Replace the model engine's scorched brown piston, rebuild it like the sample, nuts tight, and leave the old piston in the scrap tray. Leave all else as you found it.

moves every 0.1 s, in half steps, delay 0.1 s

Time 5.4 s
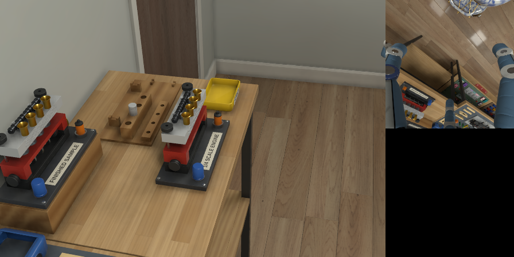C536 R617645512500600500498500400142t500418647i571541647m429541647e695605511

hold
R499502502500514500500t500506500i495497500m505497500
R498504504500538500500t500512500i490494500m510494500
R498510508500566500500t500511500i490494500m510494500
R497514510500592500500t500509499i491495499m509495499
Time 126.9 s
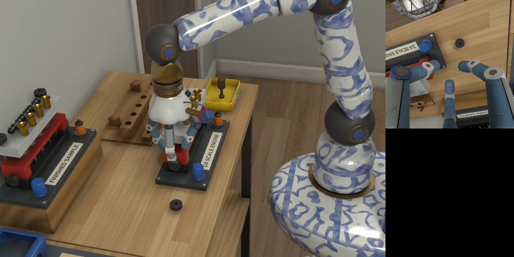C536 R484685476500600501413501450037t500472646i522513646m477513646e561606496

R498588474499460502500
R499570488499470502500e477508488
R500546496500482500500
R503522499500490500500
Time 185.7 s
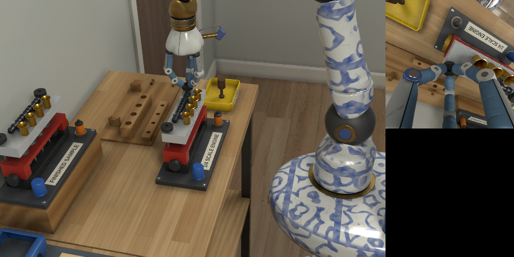C536 R492681541499600500460500409013t500486647i512506645m486508647e565606509

R499510502500622500500m503499500
R499512502500622500500t500500499m503499499
R499512502500624500500
R499512502500624500500i503503503
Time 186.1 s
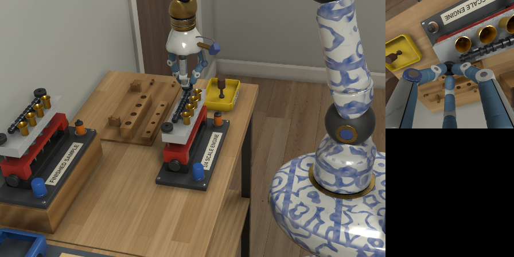C536 R491681541499600500403499474012t500486646i511506646m487508647e565606509

R502512501500622500500t500500501i504504504m503499499
R502510501498622499500t500500501
R502512501498622499500i504505504m503498499
R500512500501624498500i505505503
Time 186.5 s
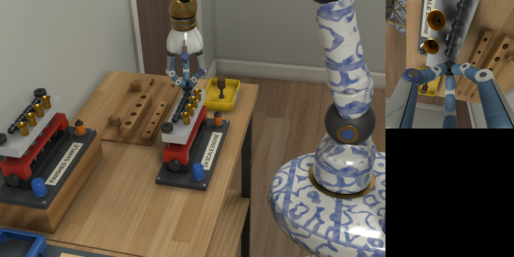C536 R491681541499600500419499559012t500486647i511505646m487509647e565606508

R500512500499622497500
R500512500498622499500i506506504m504497498
R500512500500622500500m503496498
R500512500501622498500i506507504
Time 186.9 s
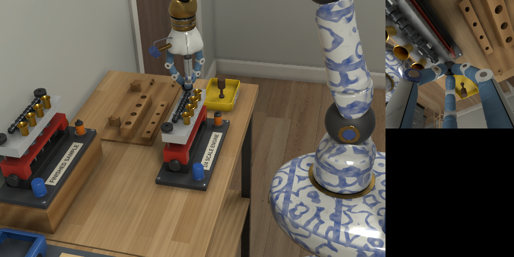C536 R491681542499600500496500600012t500486647i511505646m487509647e565606508

R500512500498622499500
R500512500498622499500i506508504
R500512500498624499500m504496498
R498512499498624499500i507509505m504495498
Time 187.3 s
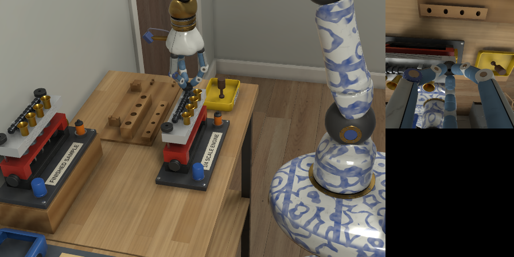C536 R492681542500600501575500566012t500486647i511505646m487508647e564606507

R498512499498622499500
R498512499500614500500i508509505
R498512499500572500500i508509505m504495497
Ri508510505m504494497
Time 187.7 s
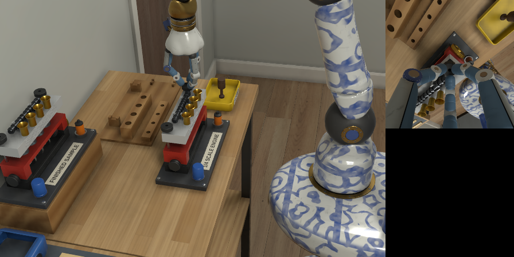C536 R492681541500600501600500490012t500486647i511506646m487508647e564606507

Ri508510505
hold
R500510500i509510505
R500502500
